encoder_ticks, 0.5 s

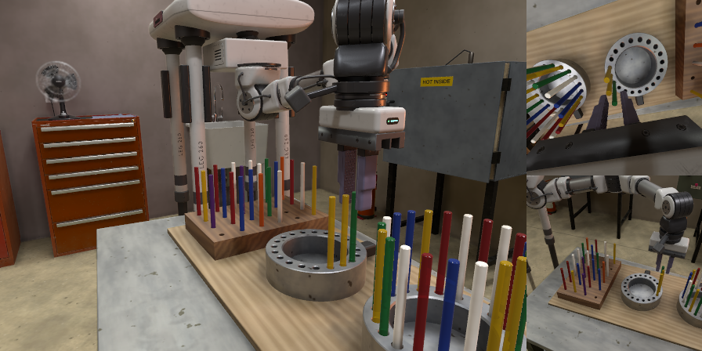R joints -20 103 90 69 78 94 41, 842 -162 147, 0 0 -100, -100 1 0, 22. Torso joints 627. Base. Camera 1190 -480 289, -86 45 -23, 46 89 -2
1819,3215,3073,2833,2938,3123,2516,22,627,0,0,2048

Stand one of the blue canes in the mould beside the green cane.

1799,3274,3026,2909,2885,3163,2415,22,627,0,0,2048
